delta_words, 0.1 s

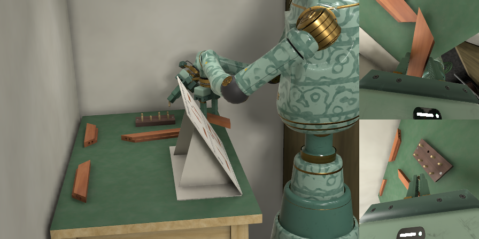R -64 661 2141, -71 68 -19, 36 58 73, 6. L 79 688 1990, -1 100 0, 73 0 69, 44. Base. Camera 765, -2 33 94, 100 5 0

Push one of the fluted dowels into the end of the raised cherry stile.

R right 27 up 4 near 12 tipnear 12 cw 2 tipright 2 close 6 L right 0 close 10 B500500500
